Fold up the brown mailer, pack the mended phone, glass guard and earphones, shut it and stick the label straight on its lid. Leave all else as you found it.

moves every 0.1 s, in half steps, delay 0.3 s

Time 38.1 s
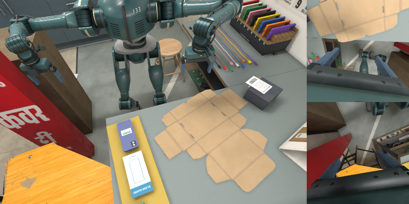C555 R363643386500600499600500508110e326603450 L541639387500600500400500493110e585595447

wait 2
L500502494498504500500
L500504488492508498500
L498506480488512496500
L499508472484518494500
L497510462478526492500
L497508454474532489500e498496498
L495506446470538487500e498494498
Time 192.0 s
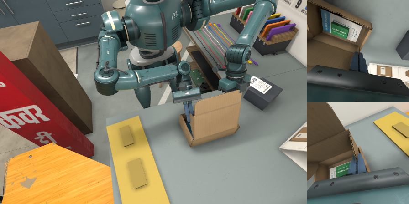C555 R531654332515554418401507486002e456606350 L573648346511592462591506541002e609573426

R494516506474494499500e536486509 L502522514478508490500e522530512
R494510502484496502500e522490506 L502514510486506494500e516524508
L502508504496502498500e506512502
hold
R500500498500502500500
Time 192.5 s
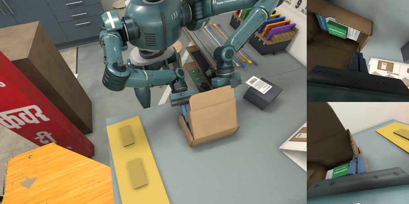C555 R530659334521531407402507480002e464602351 L573654350517578440593507535002e614581429

hold
L502502502500500500514
L502502502502504498500
L504496504502508494514
L504470520504512492500
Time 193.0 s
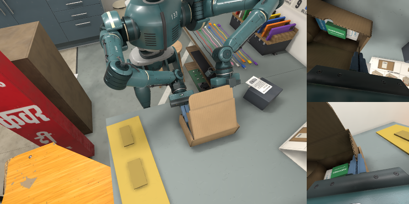C555 R530659334521530407402507480002e464603351 L573654350517578440594506535004e615581429

L507448536506518494505
L515446532510526492500e525492560
L526458523514532490505e525504556
R500500500 L532466515514534490500
L532468513514536490505
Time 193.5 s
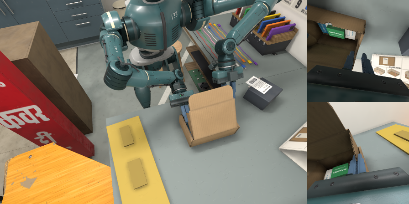C555 R530659334521530407402507480002e464603351 L575646356513580441598499521023e618578438

L528468509514536488500
L522470502514536488504
L512470492514536488500
L502472482514536488505
L491472470514536488500
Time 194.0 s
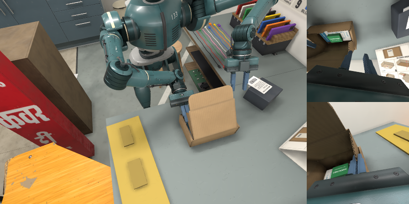C555 R530659334521530407402507480002e464603351 L582637359504586449599489488037e621578448

L487476466516536488505
L487476464514536488500
L487474464514536488505
L483478466514536490500
L479480468514536490505
